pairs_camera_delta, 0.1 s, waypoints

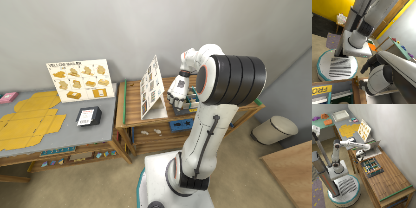R 150 13 689, 0 65 76, -43 69 -59, 11, tips 19 46 175, 30 94 178, 2 62 105, -14 57 94, -30 55 85. Base. Camera 652, 0 -64 -77

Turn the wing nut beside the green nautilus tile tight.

position x=+26 y=+6 z=-3 rotation rx=-0.8 ry=-0.6 rz=+0.3 grip=+10 thumb thumb_x=+0 thumb_y=-10 thumb_z=+1 index index_x=-1 index_y=+0 index_z=+0 middle middle_x=-1 middle_y=+0 middle_z=+0 ring ring_x=+0 ring_y=+0 ring_z=+0 little little_x=+0 little_y=+1 little_z=-1 | base forward=+0 left=+0 turn_left=+0.0
